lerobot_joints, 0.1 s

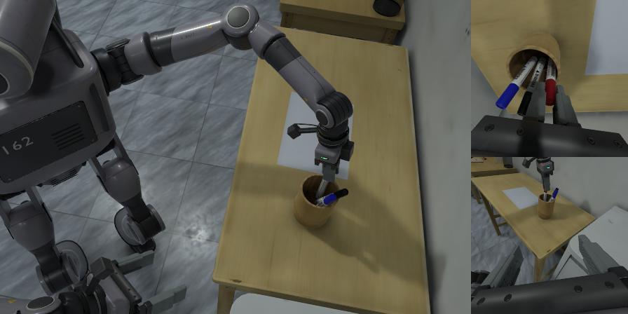R joints 85 14 -67 65 -61 59 -67, 548 69 266, 2 90 -44, 94 13 30, 94. L joints -49 123 35 66 -68 70 -155, 523 542 167, 22 9 -97, -45 89 -2, 17. Torso joints 274. Camera 792 10 1014, -43 35 -83, 57 82 6
{"right_j1.pos": 85.2, "right_j2.pos": 14.2, "right_j3.pos": -67.0, "right_j4.pos": 64.6, "right_j5.pos": -60.6, "right_j6.pos": 59.4, "right_j7.pos": -66.9, "right_grip.pos": 100, "left_j1.pos": -48.9, "left_j2.pos": 123.4, "left_j3.pos": 35.4, "left_j4.pos": 66.3, "left_j5.pos": -67.8, "left_j6.pos": 69.8, "left_j7.pos": -154.6, "left_grip.pos": 18, "t1.pos": 273.9}

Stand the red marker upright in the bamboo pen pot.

{"right_j1.pos": 85.2, "right_j2.pos": 14.0, "right_j3.pos": -67.0, "right_j4.pos": 64.3, "right_j5.pos": -60.6, "right_j6.pos": 59.5, "right_j7.pos": -66.9, "right_grip.pos": 100, "left_j1.pos": -49.1, "left_j2.pos": 123.2, "left_j3.pos": 35.3, "left_j4.pos": 66.4, "left_j5.pos": -67.9, "left_j6.pos": 69.5, "left_j7.pos": -154.6, "left_grip.pos": 34, "t1.pos": 273.7}
